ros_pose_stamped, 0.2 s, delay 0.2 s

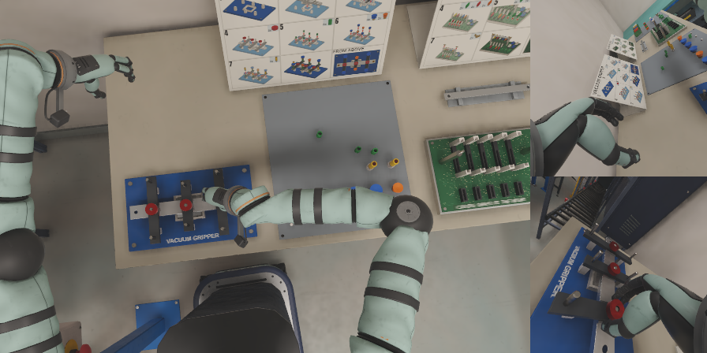R 429 -29 60, 0 -3 -100, 55 84 -2, 31, tips 12 17 105, 20 61 105, 5 61 105. L 662 122 296, 0 0 -100, -49 87 0, 50, tips 13 -8 105, 20 -71 106, 5 -71 106. Base. Camera 308 -125 1042, 17 -2 -99, -15 -99 0
right_pose: {position: {x: 0.4294, y: -0.0294, z: 0.0602}, orientation: {x: 0.285, y: 0.959, z: -0.012, w: 0.003}}
right_gripper: {position: 0.0312}
right_thumb: {thumb_x: 0.0122, thumb_y: 0.0173, thumb_z: 0.1046}
right_index: {index_x: 0.0201, index_y: 0.0612, index_z: 0.1054}
right_middle: {middle_x: 0.0049, middle_y: 0.0610, middle_z: 0.1051}
left_pose: {position: {x: 0.6617, y: 0.1217, z: 0.2960}, orientation: {x: -0.253, y: 0.968, z: 0.000, w: 0.002}}
left_gripper: {position: 0.0500}
left_thumb: {thumb_x: 0.0126, thumb_y: -0.0081, thumb_z: 0.1046}
left_index: {index_x: 0.0203, index_y: -0.0706, index_z: 0.1055}
left_middle: {middle_x: 0.0054, middle_y: -0.0707, middle_z: 0.1056}
base: {forward: 0.0000, left: 0.0000, turn_left: 0.000}

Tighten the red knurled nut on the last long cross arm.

right_pose: {position: {x: 0.4325, y: -0.0288, z: 0.0620}, orientation: {x: -0.111, y: 0.994, z: -0.005, w: 0.002}}
right_gripper: {position: 0.0313}
right_thumb: {thumb_x: 0.0119, thumb_y: 0.0177, thumb_z: 0.1046}
right_index: {index_x: 0.0202, index_y: 0.0609, index_z: 0.1054}
right_middle: {middle_x: 0.0049, middle_y: 0.0610, middle_z: 0.1050}
left_pose: {position: {x: 0.6621, y: 0.1230, z: 0.2957}, orientation: {x: -0.253, y: 0.968, z: 0.000, w: 0.002}}
left_thumb: {thumb_x: 0.0127, thumb_y: -0.0078, thumb_z: 0.1046}
left_index: {index_x: 0.0203, index_y: -0.0712, index_z: 0.1055}
left_middle: {middle_x: 0.0054, middle_y: -0.0712, middle_z: 0.1057}
